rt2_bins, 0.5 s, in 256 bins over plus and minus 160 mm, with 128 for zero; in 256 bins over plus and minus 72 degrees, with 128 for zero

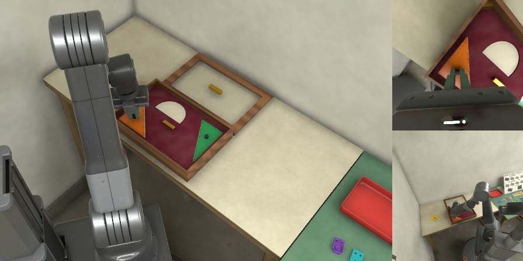R 155 403 50, 7 11 -99, 98 -18 5, 10. Base. Camera 109 -518 1148, 16 59 -79, 97 -25 0

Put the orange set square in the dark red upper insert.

0 129 128 126 128 132 128 196 128 128 128
